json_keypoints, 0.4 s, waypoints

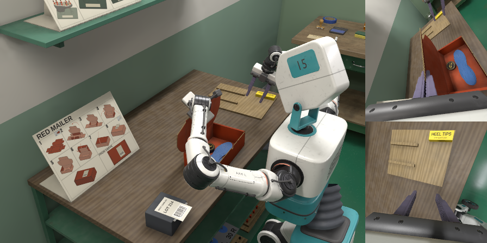R 424 -400 142, 29 0 -96, -95 -12 -29, 63. L 496 48 258, 48 -63 -61, -81 -4 -59, 2. Base. Camera -224 1209 1106, 47 -69 -55, -83 -56 0
{"right": {"points": [389.6, -400.2, 257.3, 464.0, -395.0, 154.4, 385.0, -405.1, 130.4]}, "left": {"points": [438.6, 123.6, 331.5, 487.1, 47.8, 251.3, 505.1, 48.7, 264.4]}, "base": [0.0, 0.0, 0.000]}

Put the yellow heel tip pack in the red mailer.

{"right": {"points": [408.3, -474.3, 257.3, 469.7, -493.9, 147.8, 395.3, -460.3, 131.7]}, "left": {"points": [413.5, 122.8, 296.4, 484.7, 47.8, 234.7, 496.6, 48.3, 251.2]}, "base": [-0.1, 0.0, 0.000]}
